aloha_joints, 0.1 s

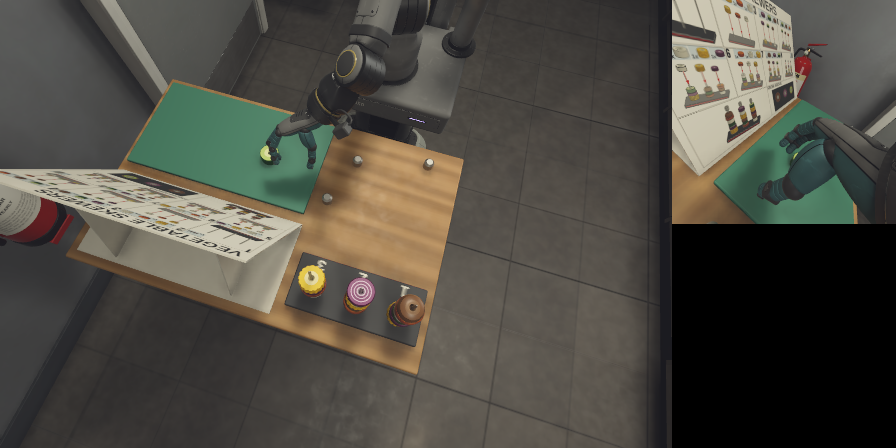R joints -26 -1 -27 125 -55 41 127, 466 -100 94, 39 6 -92, 14 -99 -1, 53, tips 12 7 105, 18 73 105, 3 73 105. Torso joints 448. Base. Camera 771 81 690, -33 -10 -94, -32 95 1
[-0.450, -0.010, -0.478, 2.184, -0.965, 0.716, 2.220, 0.66, 0.012, 0.007, 0.105, 0.018, 0.073, 0.105, 0.003, 0.073, 0.105, 0.448, 0.000, 0.000, 0.000]

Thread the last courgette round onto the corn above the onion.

[-0.403, 0.002, -0.513, 2.230, -1.008, 0.764, 2.358, 0.67, 0.013, 0.006, 0.105, 0.018, 0.073, 0.105, 0.003, 0.073, 0.105, 0.448, 0.000, 0.000, 0.000]
